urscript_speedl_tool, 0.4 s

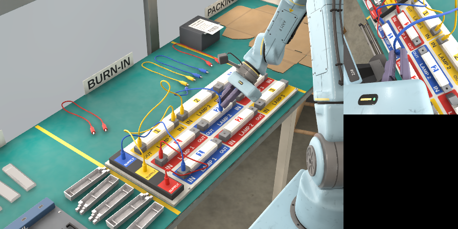R 110 804 1105, -69 61 -39, -48 1 88, 10. Base. Camera 1750, -2 61 79, 100 4 0

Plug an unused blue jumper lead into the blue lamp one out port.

speedl(in_tool([-0.115, -0.032, 0.083, 0.01, 0.20, -0.02]), a=5)
rq_move(235)
set_base([0.000, 0.000, 0.000])
